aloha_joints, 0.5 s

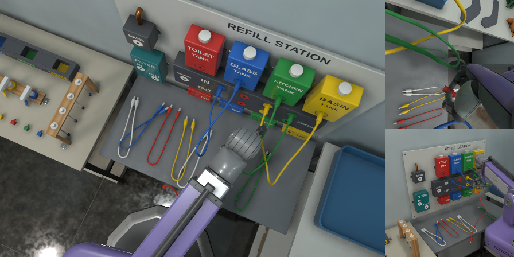R joints 25 101 18 2 -111 115, 492 -174 1031, 33 48 -81, -69 -45 -56, 0, tips 18 36 106, 19 58 104, 7 32 69, -8 29 64, -17 31 56. Torso joints 667. Base. Camera 308 -129 2017, 25 6 -97, 23 -97 -1
[0.442, 1.754, 0.018, 0.042, -1.940, 2.002, 0.00, 0.018, 0.036, 0.106, 0.019, 0.058, 0.104, 0.007, 0.032, 0.069, -0.008, 0.029, 0.064, -0.017, 0.031, 0.056, 0.667, 0.000, 0.000, 0.000]

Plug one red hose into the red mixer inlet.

[0.366, 1.758, 0.048, 0.013, -1.591, 1.792, 0.00, 0.022, 0.063, 0.083, 0.025, 0.034, 0.082, 0.007, 0.032, 0.070, -0.008, 0.029, 0.063, -0.016, 0.031, 0.057, 0.667, 0.000, 0.000, 0.000]
